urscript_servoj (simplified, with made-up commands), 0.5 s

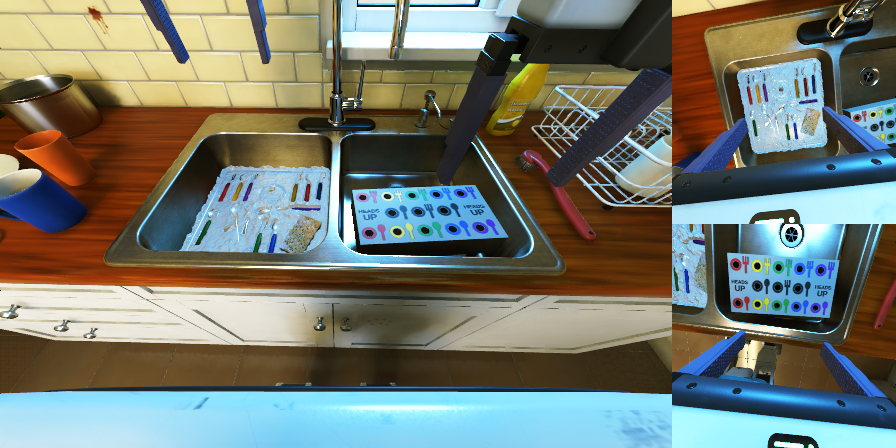R joints 149 44 -120 110 -48 92 -123, 363 -204 313, 0 0 -100, -3 -100 0, 128. L joints 132 12 -129 45 -46 95 22, 591 186 373, 14 -1 -99, -2 -100 0, 128. Torso joints 301. Base. Head 0 52. Camera 145 0 489, 62 0 -79, 0 -100 0
right: servoj([2.5926, 0.7652, -2.0862, 1.9145, -0.8397, 1.6017, -2.1455])
right: rq_move(0)
left: servoj([2.3116, 0.2107, -2.2496, 0.7829, -0.7973, 1.6598, 0.3798])
left: rq_move(0)
set_torso([0.301])
set_base([0.000, 0.000, 0.0000])
set_head([0.0010, 0.9082])

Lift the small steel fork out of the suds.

right: servoj([2.5937, 0.7655, -2.0862, 1.9137, -0.8388, 1.6027, -2.1463])
left: servoj([2.2727, 0.4216, -2.1946, 1.1961, -0.9374, 1.4872, 0.5501])
left: rq_move(80)
